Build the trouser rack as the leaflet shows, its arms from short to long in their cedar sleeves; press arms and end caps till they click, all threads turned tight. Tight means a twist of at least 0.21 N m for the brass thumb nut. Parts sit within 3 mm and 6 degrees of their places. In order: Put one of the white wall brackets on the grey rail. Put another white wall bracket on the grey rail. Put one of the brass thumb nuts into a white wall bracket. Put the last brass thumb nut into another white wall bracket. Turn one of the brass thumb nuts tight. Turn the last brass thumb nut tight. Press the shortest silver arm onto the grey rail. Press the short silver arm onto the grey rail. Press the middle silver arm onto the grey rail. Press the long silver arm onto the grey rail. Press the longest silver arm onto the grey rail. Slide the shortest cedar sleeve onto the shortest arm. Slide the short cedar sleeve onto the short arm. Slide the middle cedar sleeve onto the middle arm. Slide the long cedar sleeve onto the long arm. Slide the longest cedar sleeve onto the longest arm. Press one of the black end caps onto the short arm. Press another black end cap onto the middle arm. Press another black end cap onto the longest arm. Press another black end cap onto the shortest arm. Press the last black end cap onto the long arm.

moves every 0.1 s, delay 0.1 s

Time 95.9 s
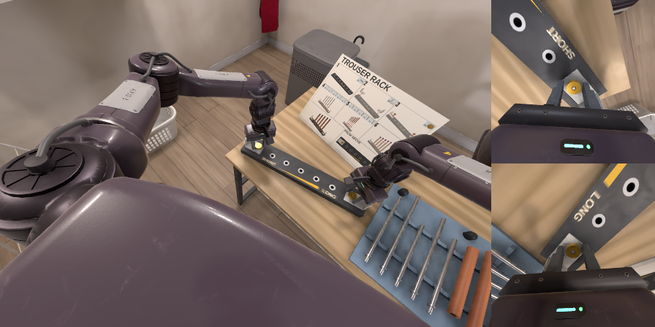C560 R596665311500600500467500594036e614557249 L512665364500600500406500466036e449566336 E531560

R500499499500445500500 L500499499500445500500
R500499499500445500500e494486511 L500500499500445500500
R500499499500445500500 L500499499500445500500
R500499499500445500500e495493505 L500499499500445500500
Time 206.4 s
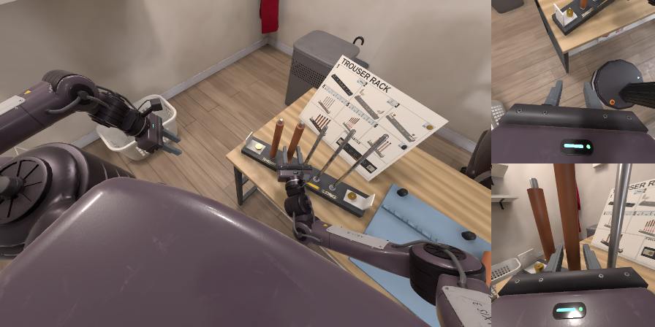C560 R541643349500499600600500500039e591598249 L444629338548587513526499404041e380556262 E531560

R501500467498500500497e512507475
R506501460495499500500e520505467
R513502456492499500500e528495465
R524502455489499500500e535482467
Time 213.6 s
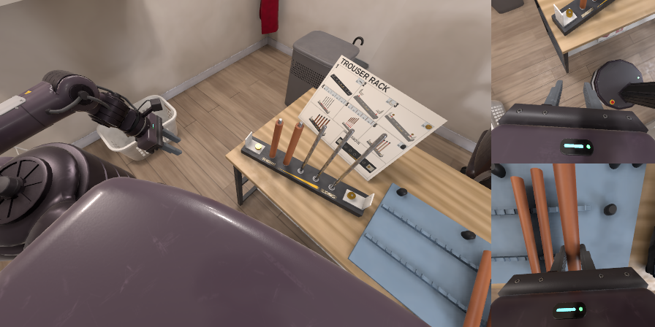C560 R692644222512598515579500439025e621550180 L443629339548587513526500403041e379556263 E531560

R492458549513491491500
R489460552513491492500
R486461552513491492500
R483462552513491492500
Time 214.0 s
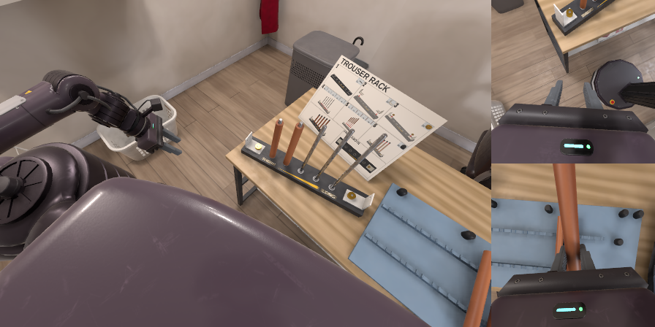C560 R687626244521591536586500450025e617549172 L443629339548587513526500404041e379556263 E531560

R481462551513492493500
R478463551513491494500
R475465549513490494500
R471466549513490495500
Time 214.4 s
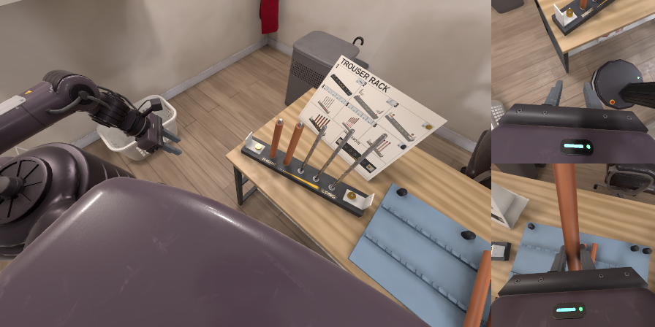C560 R679612264523581553592500460025e616548170 L443629339548587513526500403041e380556263 E531560

R469466548514490495500
R466466547514490496500
R464467545514490496500
R461469544514491496500
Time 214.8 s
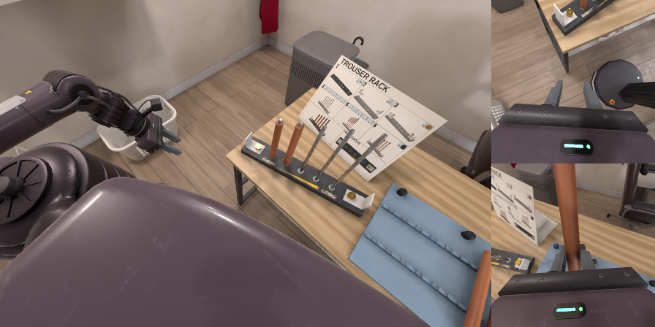C560 R663596288518565574597500476025e616548169 L443629339548587513526500404041e380556263 E531560

R459471542513493497500
R456471540513494498500
R454472539513494498500
R453474536513494498500
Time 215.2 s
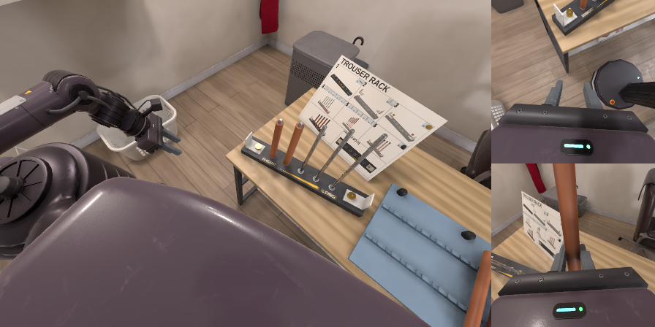C560 R644583306512549587599500486025e618548172 L443629339548587513526500404041e380556263 E531560

R451475534513495498500
R449476532513497498500
R448479531512497499500
R446480529512498499500e511497524 Le499500501
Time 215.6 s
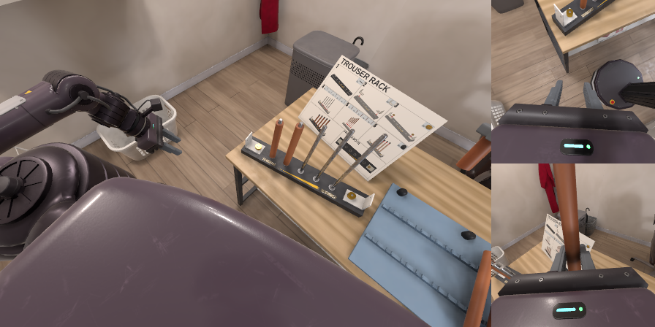C560 R624574319508533594600500491025e620548176 L443629339548587513526500404041e380556263 E531560

R445482527512498499500e511496529
R444483525512499498500e511498535
R443488522511499499500
R443489520510499499500
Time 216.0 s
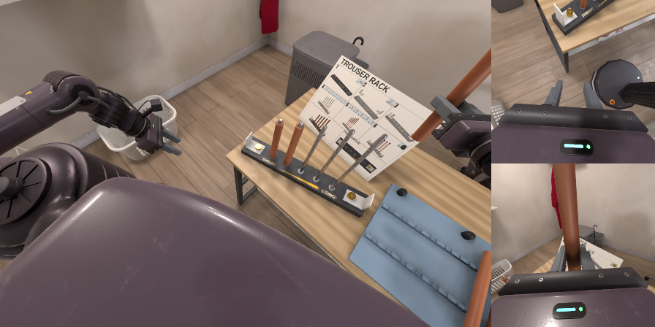C560 R596567332506514599600500494025e626548194 L443629338548587513526500404041e380557263 E531560

R445492518510499499500
R449495515509500499500e503510552
R452498512508500500500e498510553
R452502510505499500500
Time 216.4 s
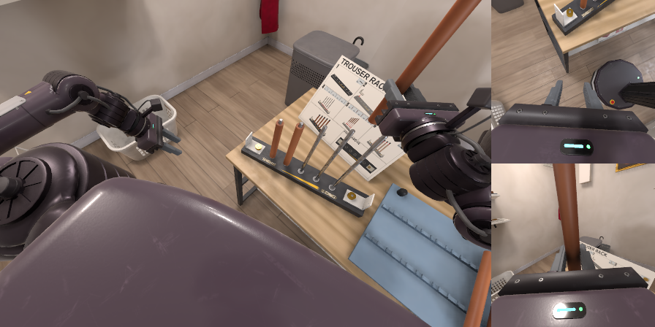C560 R573565339506501600600500494025e627552216 L444629338548587513526500404041e380557263 E531560

R453508509502498500500
R461513507501497500500e489513540
R471516504501497500500e489510529
R484515501500497500500
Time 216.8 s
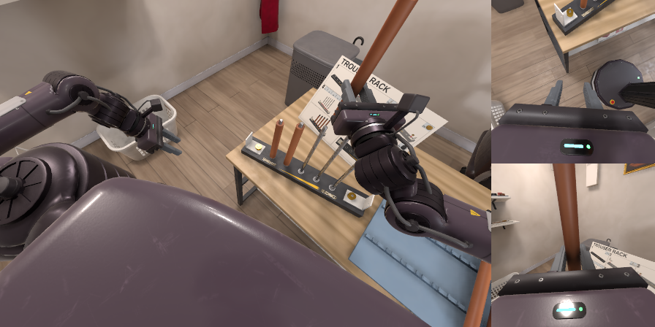C560 R557569342502500600600500498025e624557231 L444629338548587513526499404041e380557262 E531560

R494511499500498500500
R499506498
hold
hold
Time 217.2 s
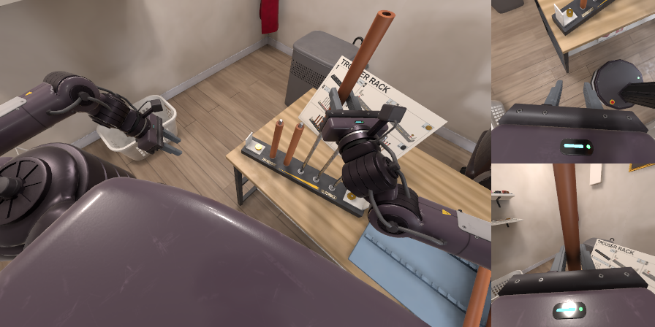C560 R554574342500500600600500500025e621560235 L444629338548587513526499404041e380557262 E531560

hold
hold
hold
R501499497
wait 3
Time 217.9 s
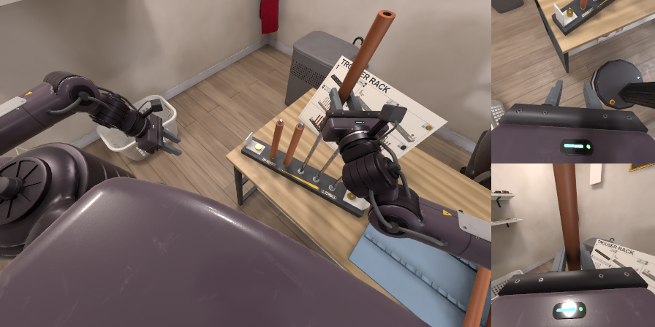C560 R554574342500500600600500500025e622560235 L444629338548587513526500403041e380557262 E531560

R501502499 Le500506501
R502504499
R502504499
R501504499
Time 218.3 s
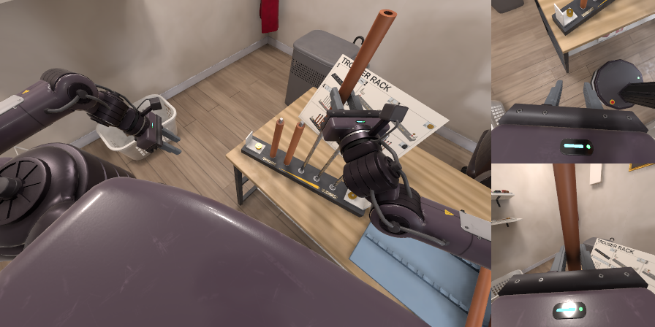C560 R555574342500500600600500500025e622560234 L444628338548587513526500404041e380557262 E531560

R500506498
R500506498
R500505498
R501504499
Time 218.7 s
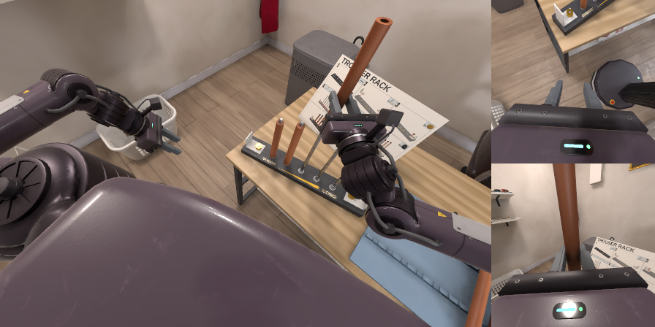C560 R555577342500500600600500500025e621561235 L444628338548587513526500404041e380557262 E531560

R501503499
hold
hold
hold
R500507498
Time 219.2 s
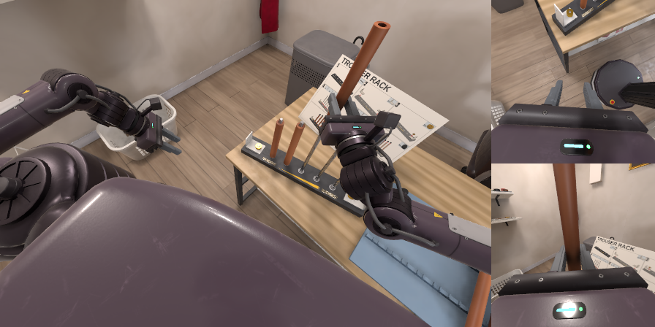C560 R555578342500500600600500500025e621562235 L444628338548587513526500404041e380557262 E531560

R500516498
R500526498e495512506
R500535499e493517507
R501544499e491522507
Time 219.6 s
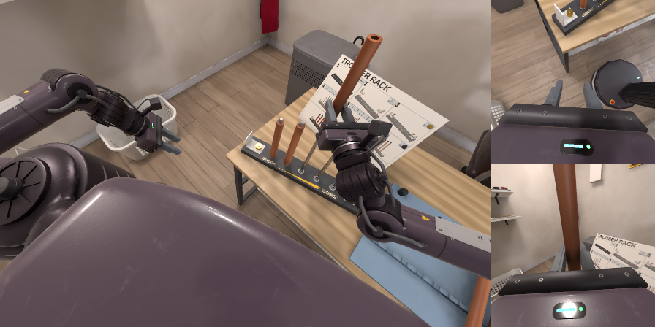C560 R555585342500500600600500500025e620565236 L444628338548587513526500404041e380557262 E531560

R501550498e489524507
R500553498e487526507
R500553499e485527506
R500553499e484526505
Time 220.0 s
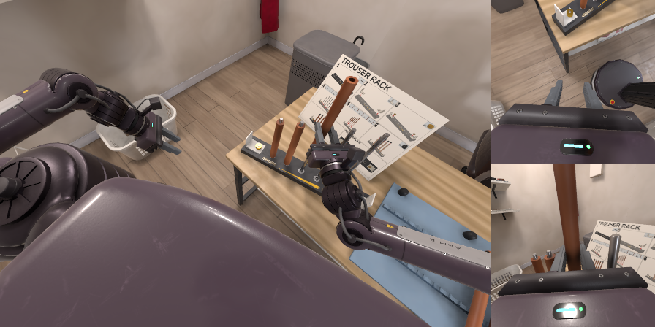C560 R555609342500500600600500500025e613579240 L444628338548587513526500404041e380557262 E531560

R501551498e483525504
R501547498e483524503
R501542498e483522503
R501532499e486516502
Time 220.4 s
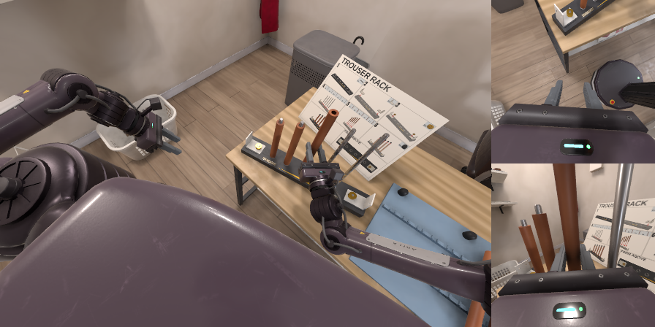C560 R555629342500499600600500500025e607588241 L444628338548587513526500404041e380557262 E531560

R501523499e490511501
R501515499
R501510499
R501507499
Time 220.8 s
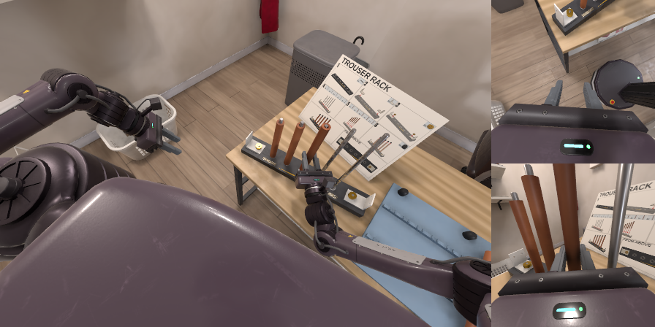C560 R555640342500500600600500500025e602593241 L444628338548587513526500404041e380557262 E531560

R501505499
hold
R500501499
hold
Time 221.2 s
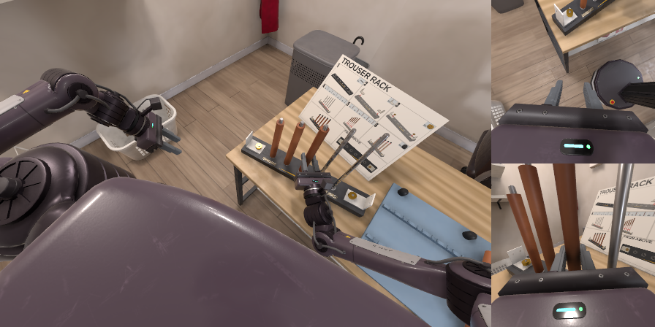C560 R555643343500500600600500500025e601595241 L444628338548587513526500403041e380557262 E531560

hold
R501500499
R501500499500500500514
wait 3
R500499499
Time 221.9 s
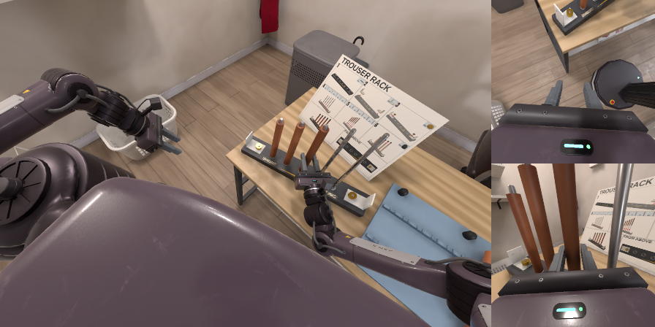C560 R555643342500500600600500500039e601595241 L444628338548587513526499404041e380557262 E531560

hold
hold
R500499498
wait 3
R500499492
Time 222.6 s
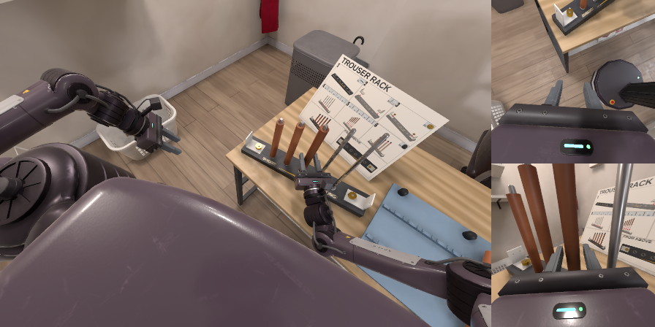C560 R555643342500500600600500500039e601595241 L444628338548587513526499404041e380557262 E531560

R500499484e505504486
R500500475499500500500e507506478
R501501468498500500497e510504472
R506503461494500500500
